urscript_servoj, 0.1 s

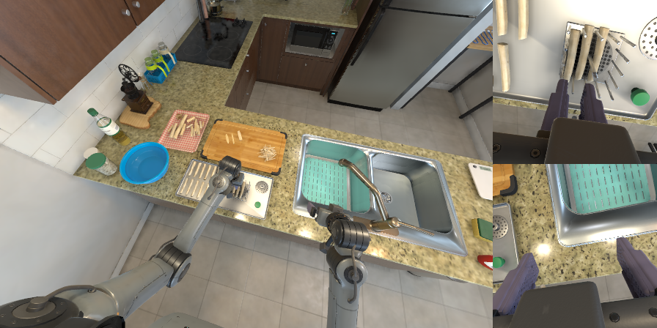R joints -14 4 -5 131 1 -87 5, 429 -231 1162, 50 0 -87, 0 -100 0, 94. L joints 10 -2 -13 88 3 -98 11, 480 147 1028, 0 0 -100, 1 -100 0, 18. Torso joints 781. Base. Head 15 63. Camera 221 16 1814, 44 12 -89, 26 -97 0
servoj([-0.2390, 0.0769, -0.0821, 2.2826, 0.0227, -1.5174, 0.0877]) # right
rq_move(0) # right
servoj([0.1700, -0.0353, -0.2273, 1.5419, 0.0452, -1.7157, 0.1919]) # left
rq_move(206) # left
set_torso([0.781])
set_base([0.000, 0.000, 0.0000])
set_head([0.2607, 1.0985])

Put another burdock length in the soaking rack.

servoj([-0.2387, 0.0780, -0.0826, 2.2828, 0.0228, -1.5179, 0.0887]) # right
servoj([0.1760, -0.0198, -0.1045, 1.4962, 0.0099, -1.6756, 0.0980]) # left
